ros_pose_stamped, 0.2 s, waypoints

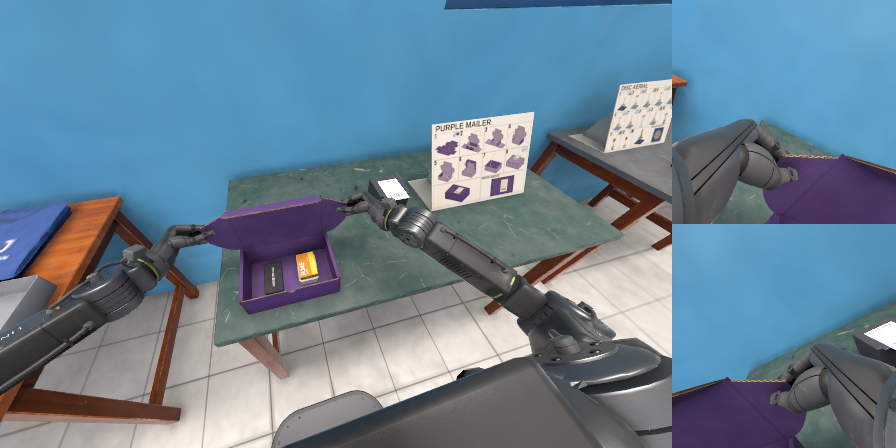R 543 -153 967, 34 88 -32, 93 -36 0, 0, tips 13 31 105, 18 43 106, 3 45 106, -10 47 102, -24 45 92. L 548 175 966, 34 -89 -32, -93 -36 0, 1, tips 13 -31 105, 18 -44 106, 3 -46 106, -11 -52 102, -23 -45 92. Base. Camera 130 -22 1373, 65 -18 -74, -27 -96 0
right_pose: {position: {x: 0.5426, y: -0.1528, z: 0.9672}, orientation: {x: -0.670, y: -0.460, z: -0.481, w: 0.330}}
right_gripper: {position: 0.0003}
right_thumb: {thumb_x: 0.0125, thumb_y: 0.0313, thumb_z: 0.1052}
right_index: {index_x: 0.0180, index_y: 0.0435, index_z: 0.1059}
right_middle: {middle_x: 0.0034, middle_y: 0.0449, middle_z: 0.1064}
right_ring: {ring_x: -0.0102, ring_y: 0.0472, ring_z: 0.1023}
right_little: {little_x: -0.0240, little_y: 0.0454, little_z: 0.0920}
left_pose: {position: {x: 0.5481, y: 0.1748, z: 0.9663}, orientation: {x: 0.669, y: -0.461, z: 0.481, w: 0.331}}
left_gripper: {position: 0.0009}
left_thumb: {thumb_x: 0.0128, thumb_y: -0.0314, thumb_z: 0.1050}
left_index: {index_x: 0.0176, index_y: -0.0440, index_z: 0.1061}
left_middle: {middle_x: 0.0033, middle_y: -0.0458, middle_z: 0.1063}
left_ring: {ring_x: -0.0106, ring_y: -0.0515, ring_z: 0.1025}
left_little: {little_x: -0.0234, little_y: -0.0452, little_z: 0.0920}
base: {forward: 0.0000, left: 0.0000, turn_left: 0.000}

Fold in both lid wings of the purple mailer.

right_pose: {position: {x: 0.5233, y: -0.1473, z: 0.9672}, orientation: {x: -0.717, y: -0.382, z: -0.515, w: 0.274}}
right_gripper: {position: 0.0000}
right_thumb: {thumb_x: 0.0135, thumb_y: 0.0397, thumb_z: 0.1022}
right_index: {index_x: 0.0170, index_y: 0.0379, index_z: 0.1039}
right_middle: {middle_x: 0.0034, middle_y: 0.0419, middle_z: 0.1043}
right_ring: {ring_x: -0.0102, ring_y: 0.0445, ring_z: 0.1021}
right_little: {little_x: -0.0230, little_y: 0.0443, little_z: 0.0920}
left_pose: {position: {x: 0.5309, y: 0.1693, z: 0.9663}, orientation: {x: 0.713, y: -0.389, z: 0.512, w: 0.280}}
left_gripper: {position: 0.0000}
left_thumb: {thumb_x: 0.0137, thumb_y: -0.0382, thumb_z: 0.1019}
left_index: {index_x: 0.0175, index_y: -0.0390, index_z: 0.1040}
left_middle: {middle_x: 0.0033, middle_y: -0.0432, middle_z: 0.1047}
left_ring: {ring_x: -0.0106, ring_y: -0.0500, ring_z: 0.1020}
left_little: {little_x: -0.0230, little_y: -0.0436, little_z: 0.0915}
base: {forward: -0.0001, left: 0.0003, turn_left: -0.001}
